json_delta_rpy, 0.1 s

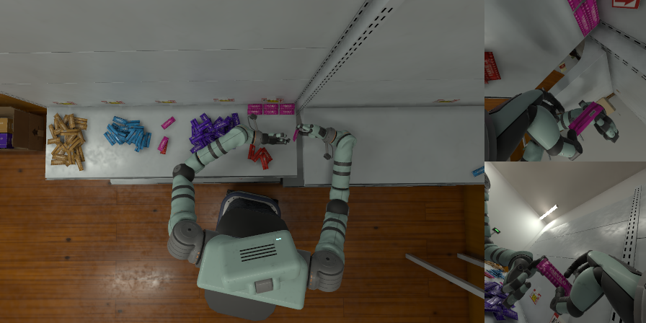R 579 -81 166, 0 88 -47, 21 46 87, 12, tips 15 22 91, 14 55 92, 5 38 53. L 540 -58 161, 16 -87 46, 11 48 87, 22, tips 14 -16 91, 14 -64 92, 5 -37 62. Base. Camera 365 87 1174, 4 2 -100, 21 -98 -1

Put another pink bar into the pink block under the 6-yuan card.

{"right": {"position": {"x": 4.4, "y": 1.1, "z": -5.8}, "rotation": {"roll": -2.3, "pitch": 1.6, "yaw": -2.9}, "grip": 0.00}, "left": {"position": {"x": -2.6, "y": 11.7, "z": -0.3}, "rotation": {"roll": 2.1, "pitch": -2.5, "yaw": -0.7}}}
